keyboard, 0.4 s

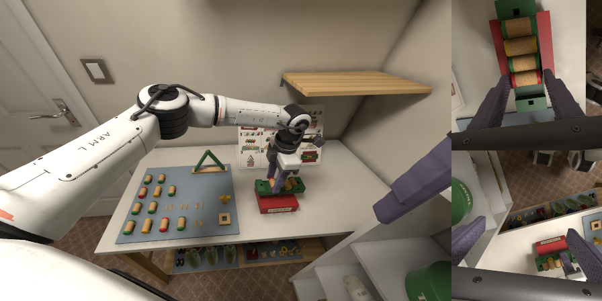R 271 185 71, 0 100 0, -94 0 35, 128. L 172 446 336, 0 100 0, 7 0 -100, 54. Base. Head 20 41. Camera 569, 0 66 76, 100 0 0

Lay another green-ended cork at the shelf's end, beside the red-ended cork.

L> a43 r27 s13 z3
